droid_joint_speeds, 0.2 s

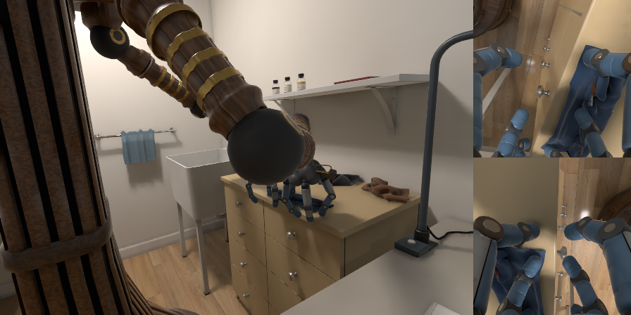R joints 74 42 -108 111 32 -92 -91, 551 -256 164, 11 -6 -99, -70 71 -12, 52, tips 0 -36 179, 35 0 179, 0 35 178, -35 0 179. L joints 21 58 -105 96 55 -78 -37, 541 -76 167, 2 -5 -100, 49 87 -3, 111, tips 0 66 179, 64 0 179, 0 -65 179, -64 0 179. Torso joints 463. Base. Camera 0 -781 494, 48 86 -18, 86 -50 -7

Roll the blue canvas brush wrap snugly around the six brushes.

[0.00, 0.00, 0.00, 0.00, 0.00, 0.00, 0.00, 0.73, 0.000, 0.000, 0.000, 0.000, 0.000, 0.000, 0.000, 0.000, 0.000, 0.000, 0.000, 0.000, -0.01, -0.03, 0.04, -0.04, -0.02, -0.02, 0.13, 0.43, 0.000, 0.000, 0.000, 0.000, 0.000, 0.000, 0.000, 0.000, 0.000, 0.000, 0.000, 0.000, 0.000, 0.000, 0.000, 0.00]
